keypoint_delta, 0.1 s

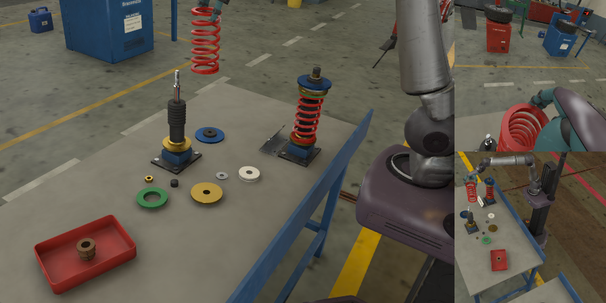R -33 278 1116, -34 93 -12, -39 -2 92, 72, tips 14 6 124, 24 94 125, 5 92 125, -10 43 56, -22 42 51. Base. Camera 1502, 4 55 84, 100 -7 0

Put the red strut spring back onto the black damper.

R450475486499501515501499482t505539493i498478499m501481497r500499500l500500500 B500500500
